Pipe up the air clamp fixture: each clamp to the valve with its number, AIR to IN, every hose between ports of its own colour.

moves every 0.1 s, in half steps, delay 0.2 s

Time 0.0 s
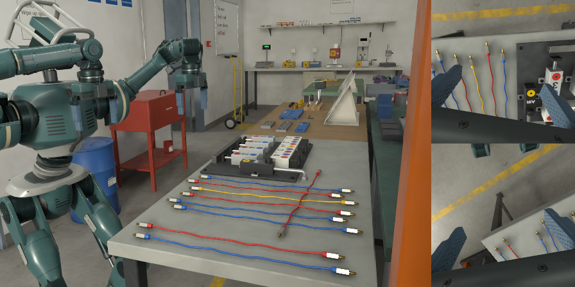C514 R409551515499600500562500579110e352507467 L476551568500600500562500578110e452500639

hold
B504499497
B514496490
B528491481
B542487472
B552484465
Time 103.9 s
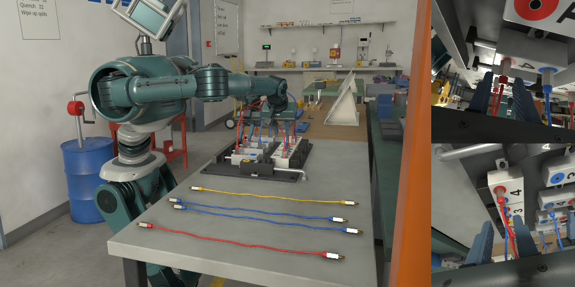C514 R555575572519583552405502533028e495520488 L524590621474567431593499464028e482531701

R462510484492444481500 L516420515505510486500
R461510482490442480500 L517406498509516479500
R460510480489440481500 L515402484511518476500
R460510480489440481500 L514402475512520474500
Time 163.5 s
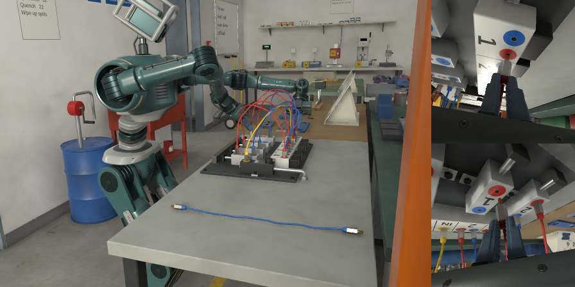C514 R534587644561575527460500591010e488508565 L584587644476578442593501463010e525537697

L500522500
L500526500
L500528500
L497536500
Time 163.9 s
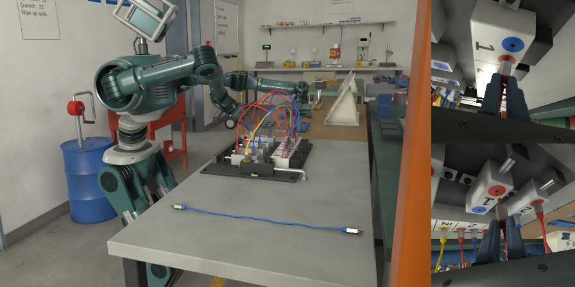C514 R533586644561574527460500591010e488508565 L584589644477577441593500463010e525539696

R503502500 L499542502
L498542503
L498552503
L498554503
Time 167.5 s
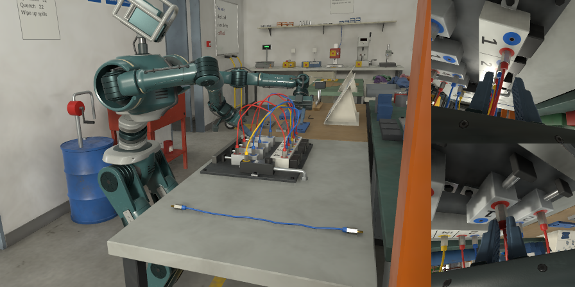C514 R533593644564571528459501591011e490517563 L586579650477578442593501464028e526534696

R500538497 L506496505
R498520499
R498502499
R498498499
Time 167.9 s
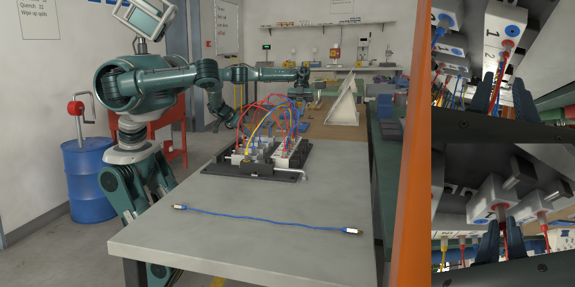C514 R533593644566570529460500591011e490518563 L587573653476578442593501463028e527531695

hold
hold
hold
R500498500500502500517
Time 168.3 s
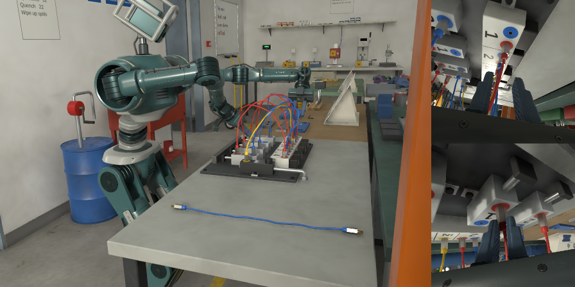C514 R533593644563573527460500591011e490516563 L588573653476578442593501463028e527531695

hold
hold
hold
R498498499 L500500500
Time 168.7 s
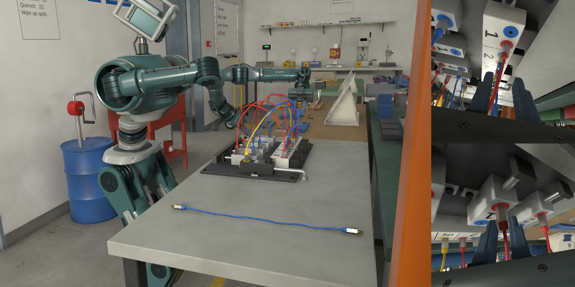C514 R533593644563573527460500592021e490516563 L588573653476578442593501463028e527531695

R491488496 L500492500504502495500
R482472491499500502500 L503482500509506489500
R469444484495502514500 L507466500517514478500
R461422478491504528500 L510452497526520469500
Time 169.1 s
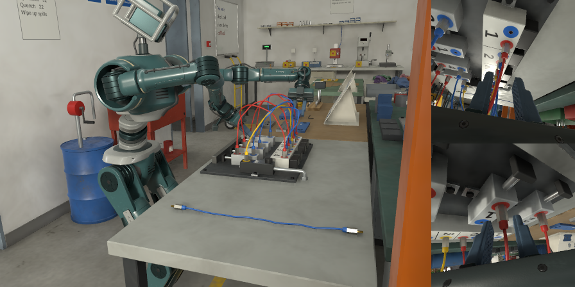C514 R532592643563573527460500592028e490515563 L588573653477579443593501463028e526530696

R466412479487506543500e483444477 L511440499531524463500
R473414482484508553500e489468489 L514436498533524460500
R479420484482508559500 L518440493533526460500
R479424481484506561500 L521446489533526460500
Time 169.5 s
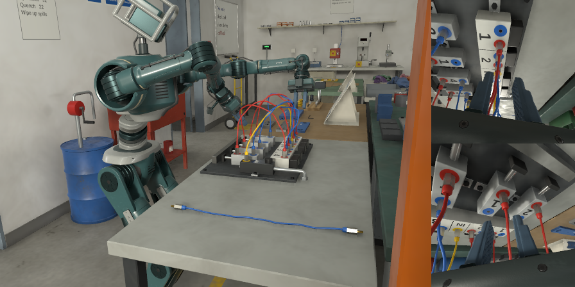C514 R525577639549585520463499593028e487503559 L590563653488591460586489450028e526522699

R476436472484506561500 L526456479534526458500
R475448461484508561500 L531466469534526458500
R472464448484508561500 L537480458534526458500
R471476433482508559500 L543490450534526458500
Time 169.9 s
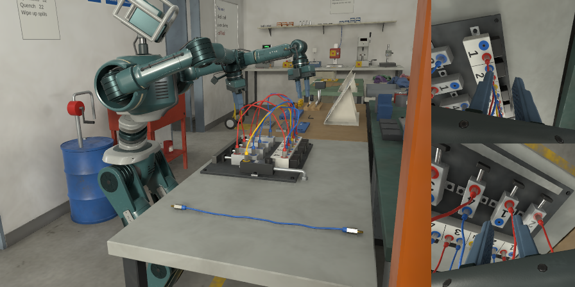C514 R521561635509599507469496595028e486501561 L594552651512598484570480431028e525514698

R470486421481508558500 L545494444534526458500
R469492416482508557500 L545494444533526460500
R473496424484506551500e504516495 L540494450531522463500
R477496437487504543500e498490506 L535494454527520468500
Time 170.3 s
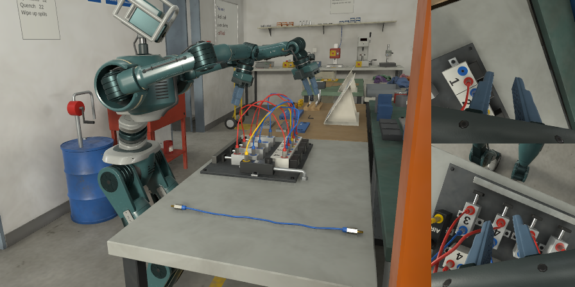C514 R515555621466594496477496597028e488505564 L603549641541591503548481414028e526510690

R479494451488504536500e490462523 L534494456524520468500
R485496463491502526500e484450533 L535494454526520467500
R494496475495502516500e486460532 L531496456526520469500
R500498487e491480518 L523496467520514477500
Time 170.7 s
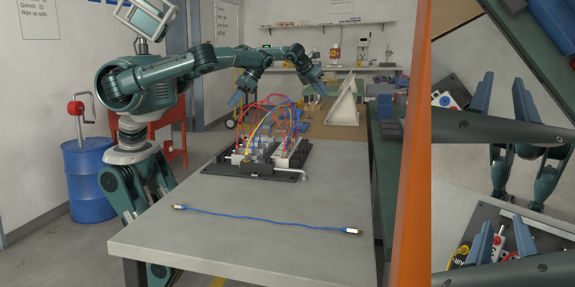C514 R510554607437577489481499598028e487504565 L611547630563576512530490405028e527509680

R501500496499502502500 L515498481511508486500
hold
L501500498
hold
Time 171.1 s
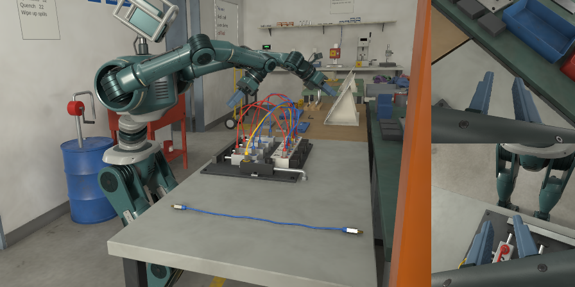C514 R509554604431572488483500598028e485499569 L616546623577562515519500402028e528510674

hold
B500499499
B502496495
B504491487
R500500497 B506486479
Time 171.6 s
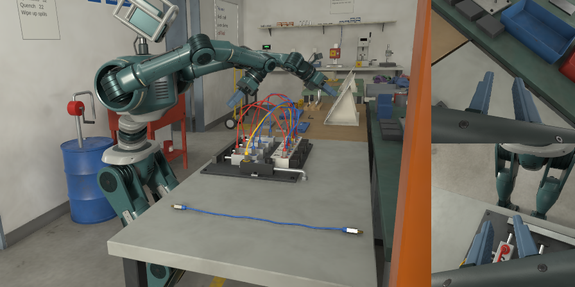C514 R509554604431572488483500599028e485498569 L616546622577562514518500402028e528510674

B508480472
B511476466
B512472460
L501500498 B513468455
